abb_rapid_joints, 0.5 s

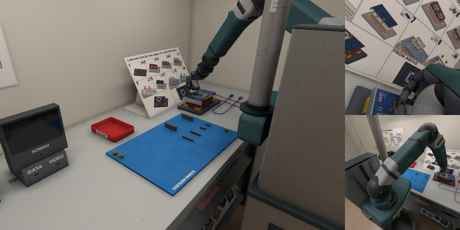R joints -65 53 87 3 0, 323 612 67, 0 0 -100, 42 91 0, 1, tips 16 35 106, 19 58 109, 7 44 70. Torso joints 714. Base. Camera -625 25 478, 72 54 -43, 60 -80 2
MoveAbsJ [-65.4,53.1,86.6,3.2,0.2], vmax, fine, tool0;
g_MoveTo 1.1;
Set_thumb [15.8,34.8,106.0];
Set_index [19.4,58.0,108.6];
Set_middle [6.6,44.0,69.9];
Set_torso [714.5];
Set_base [0.0,0.0,0.0];

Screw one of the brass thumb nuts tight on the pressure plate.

MoveAbsJ [-65.4,53.2,86.5,3.2,0.2], vmax, fine, tool0;
g_MoveTo 6.7;
Set_thumb [18.1,31.9,106.0];
Set_index [17.8,63.0,108.5];
Set_middle [6.6,44.0,69.3];
Set_base [-0.1,0.0,0.0];
